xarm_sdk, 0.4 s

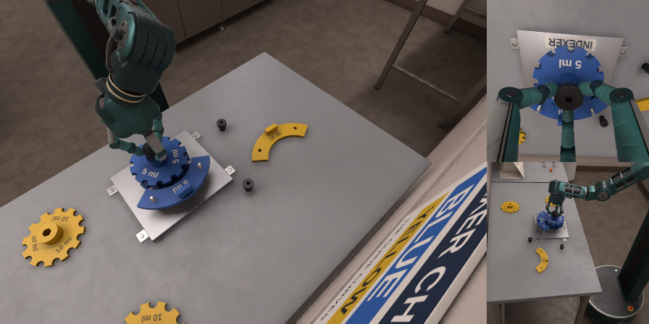R 553 -146 123, 1 0 -100, 44 90 0, 34, tips 0 -25 150, 22 13 151, -22 12 151. Base. Camera 932 -194 575, -42 32 -85, 65 76 -3
arm.set_servo_cartesian([553.4, -146.1, 122.6, 179.7, 0.2, 154.2])
arm.set_gripper_position(194)
arm.move_thumb(0.0, -24.7, 149.8)
arm.move_index(22.4, 12.9, 151.2)
arm.move_middle(-21.6, 12.5, 151.4)
base.move(0.0, 0.0, 0.0)

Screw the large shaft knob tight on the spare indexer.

arm.set_servo_cartesian([554.8, -146.3, 123.6, 180.2, 0.1, 142.2])
arm.set_gripper_position(226)
arm.move_thumb(0.0, -28.3, 150.1)
arm.move_index(24.6, 14.2, 151.2)
arm.move_middle(-24.6, 14.0, 151.6)
base.move(0.1, 0.0, 0.0)
